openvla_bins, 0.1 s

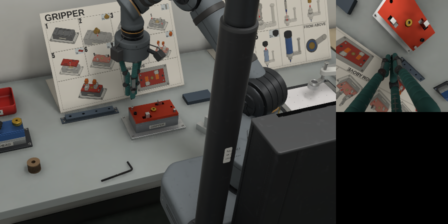R -111 -60 1504, -5 78 62, 31 60 -74, 8. Base. Camera 951, 5 -78 -62

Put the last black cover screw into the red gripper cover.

140 124 118 130 102 107 1 128 128 128
